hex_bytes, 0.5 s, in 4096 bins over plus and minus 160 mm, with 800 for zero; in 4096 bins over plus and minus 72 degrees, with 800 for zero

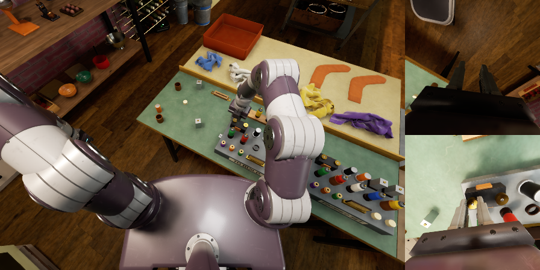R 176 756 490, -3 100 3, 87 4 -50, 23. L -451 639 258, 0 100 0, -100 0 -1, 34. Base. Head 0 62. Camera 866, 0 88 47, 100 0 0

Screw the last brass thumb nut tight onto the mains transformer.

80080580B8057FBE69FFF8007FC7FE800800800A42800800800800800
